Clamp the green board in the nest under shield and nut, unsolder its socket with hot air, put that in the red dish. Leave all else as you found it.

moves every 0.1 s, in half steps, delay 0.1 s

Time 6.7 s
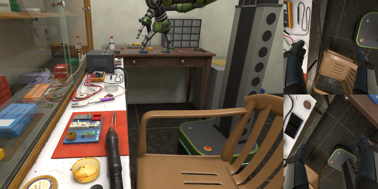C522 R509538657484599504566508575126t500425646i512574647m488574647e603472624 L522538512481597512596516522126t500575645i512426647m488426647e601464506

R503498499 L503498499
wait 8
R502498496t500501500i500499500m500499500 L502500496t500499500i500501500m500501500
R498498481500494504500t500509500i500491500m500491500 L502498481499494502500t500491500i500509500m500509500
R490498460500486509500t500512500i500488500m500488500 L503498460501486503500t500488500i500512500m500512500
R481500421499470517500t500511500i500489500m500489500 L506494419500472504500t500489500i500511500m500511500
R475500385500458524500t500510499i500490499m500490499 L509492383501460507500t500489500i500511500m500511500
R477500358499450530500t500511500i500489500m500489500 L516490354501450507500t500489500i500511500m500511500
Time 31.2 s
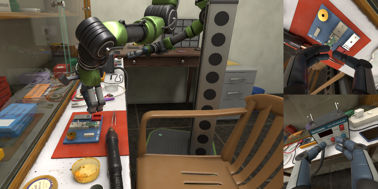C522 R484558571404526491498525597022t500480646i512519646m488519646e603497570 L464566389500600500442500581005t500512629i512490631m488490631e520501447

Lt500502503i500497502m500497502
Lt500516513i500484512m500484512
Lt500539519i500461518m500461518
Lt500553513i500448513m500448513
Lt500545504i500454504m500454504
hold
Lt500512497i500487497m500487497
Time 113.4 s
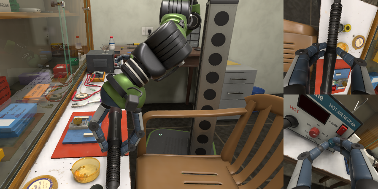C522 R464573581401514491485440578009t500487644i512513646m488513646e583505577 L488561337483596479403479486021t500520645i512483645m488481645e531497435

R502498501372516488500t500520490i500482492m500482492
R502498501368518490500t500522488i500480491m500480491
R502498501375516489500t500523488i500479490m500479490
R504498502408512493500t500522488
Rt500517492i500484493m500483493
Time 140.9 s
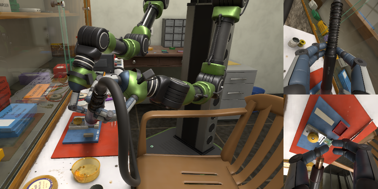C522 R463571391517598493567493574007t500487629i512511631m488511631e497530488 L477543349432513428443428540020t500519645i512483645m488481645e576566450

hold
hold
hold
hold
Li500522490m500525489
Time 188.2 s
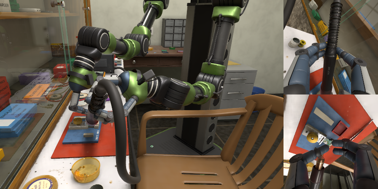C522 R464571391517598493567493574006t500488629i512511630m488511630e497530488 L478543348432513428443428540020t500519645i512483645m488481645e576565450

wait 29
R500508487 L503488493
R502518472 L507478484
R502524466 L507478484
R503524475
R501522487
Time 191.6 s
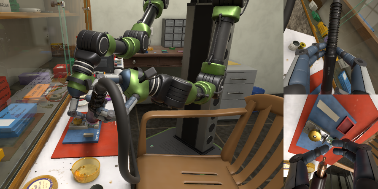C522 R464574387518598494567493574006t500488629i512511630m488511630e497526485 L479541345432513428443428540020t500519645i512483645m488481645e575565448

R501518498
R501512503
R500510504 L499496502
hold
hold
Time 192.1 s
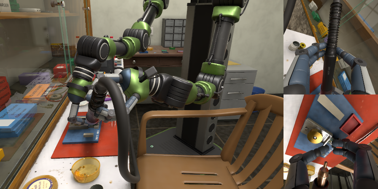C522 R464578386517598493567493574006t500488629i512511630m488511630e497524484 L479541345432513428443428540020t500519645i512483645m488481645e575565448

hold
R500500504500502500500t500504500i500495500m500495500
hold
Rt500504500m500495500
Rt500504500i500496500m500496500
Rt500502499i500499499m500499499
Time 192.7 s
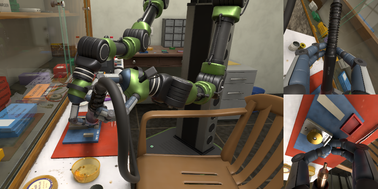C522 R464578386517598493567493573000t500492629i512506630m488507631e497524484 L478541345432513428443428540020t500519645i512483645m488481645e575565448

Rt500502499i500498499m500498499
R501494503t500502499
R501492503
R501486503t500502499
R498482504i500499500
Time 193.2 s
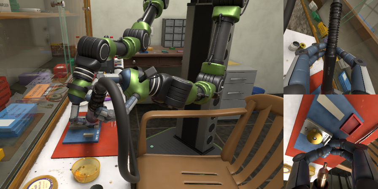C522 R464578386517598494567493573000t500494629i512504630m488505630e497524484 L478541345432513428443428540020t500519645i512483645m488481645e575565448

R500480504
R499478506
R500476509t500501500
R500476513
R501482516
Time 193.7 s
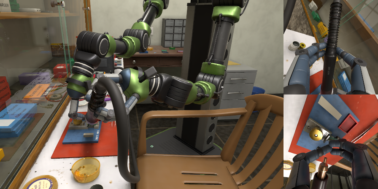C522 R464574386517598493568493573000t500494629i512504630m488505630e497524484 L478541345432513428443428540020t500519645i512483645m488481645e575565448

R500488513
hold
hold
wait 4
R500496509
R501494516t500498500i500503500m500502500
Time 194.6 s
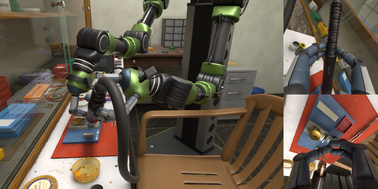C522 R464572388517598493568493573000t500494629i512504630m488505630e497526485 L478541345432513428443428540020t500519645i512483645m488481645e575565448

R501492522t500494501i500506501m500505501
R500492524t500494501i500506501m500506501
R500494520500498500500
Rt500498500
Ri500501500
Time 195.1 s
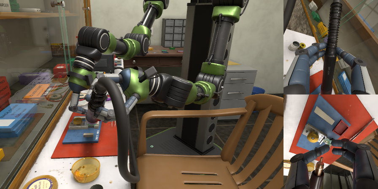C522 R463571391517598493567493573004t500488630i512510631m488510631e497530488 L478541345432513428443428540020t500519645i512483645m488481645e575565448

hold
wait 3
L498506514
L494516523
L494516523
hold
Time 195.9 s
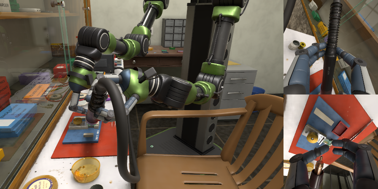C522 R463571392517598494567493574006t500488630i512511631m488511631e497530488 L478542347432513428443428540020t500519645i512483645m488481645e576565449

hold
L501498503
hold
hold
hold
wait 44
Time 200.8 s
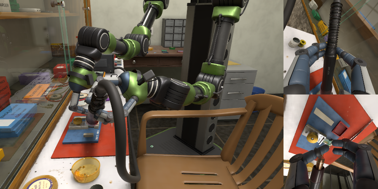C522 R463571392517598493567493574006t500488630i512511631m488511631e497530488 L478543348432513428443428540020t500519645i512483645m488481645e576565450

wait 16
Lt500472487
hold
hold
hold
hold
hold
hold
hold
hold
hold
hold
R502508486 L503486493
R503518469 L506476483
R505524465 L506476481
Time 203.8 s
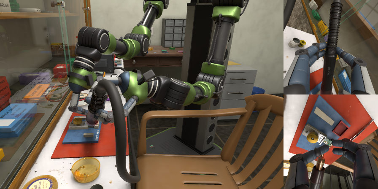C522 R464572390517598494567493574006t500488630i512511631m488511631e497529487 L478543348432513428443428540020t500519645i512483645m488481645e576565450

R503524475
R502522490
R501518498497502501500
R499512502
R501510503
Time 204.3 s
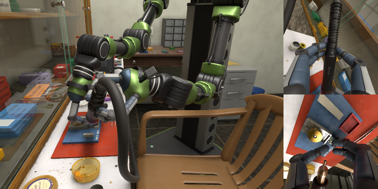C522 R464577386517598493567493574006t500488630i512511631m488511631e497524484 L478541345432513428443428540020t500519645i512483645m488481645e575565448

R501506503500500500500
R501502503
hold
Rt500504500i500496500m500495500
Rt500505500i500495500
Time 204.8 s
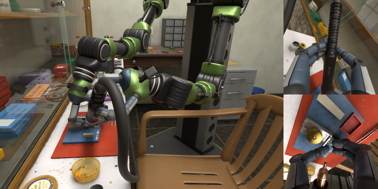C522 R464578386517598493567493574006t500488629i512511631m488511631e497524484 L479541345432513428443428540020t500519645i512483645m488481645e575565448

Rt500505500i500495500m500495500
Rt500501500i500499500m500499500
Rt500502499i500498499m500497499
Rt500503499i500498499
hold
